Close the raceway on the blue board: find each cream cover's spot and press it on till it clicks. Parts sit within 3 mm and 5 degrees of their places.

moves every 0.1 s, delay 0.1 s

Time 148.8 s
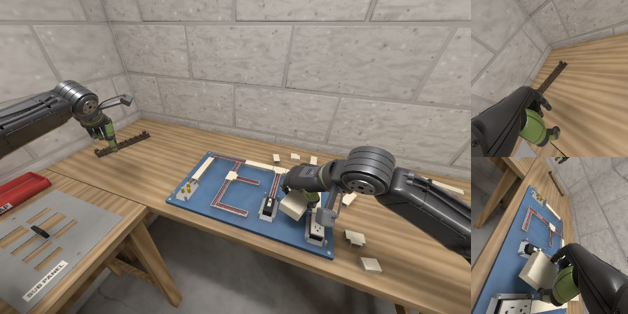C537 R539597333521595522426500567034t515513624i514580625m506545563r490543556l478542551e611577274 L395585382500600500551500414022t515479624i515427625m506457574r490460566l479461559e383545288

R441499517500492501500
R440499518501492501500
R440500518501492501500
R441500517501492500500
R441499518501492500500
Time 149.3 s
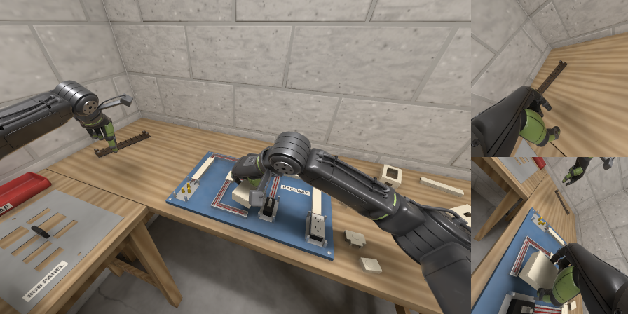C537 R506597343517595525417500556034t515513624i514580625m506545563r490543556l478542551e585576293 L396585382500600500551500414022t515479624i515427625m506457574r490460566l479461559e383545287

R440499518501492501500
R440500517500492501500e446485512
R441501517500492501500e449472510
R443502517501493501500e449466506
R449505516501493502500e451470501
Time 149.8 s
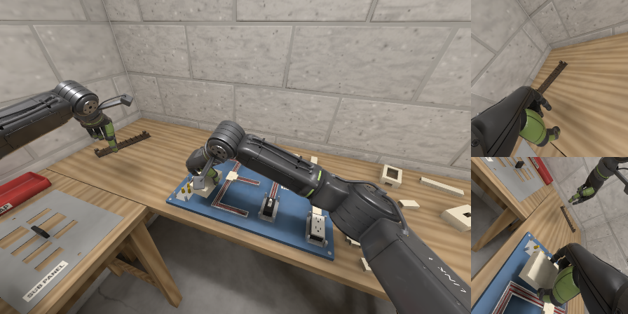C537 R474598353514595527410501543034t515513624i514580625m506545563r490543556l478542551e557568301 L396585382500600500551500414022t515479624i515427625m506457574r490460566l479461559e383545287

R466510511501495502500e464484498
R485514506e482494498
R497510502
hold
hold
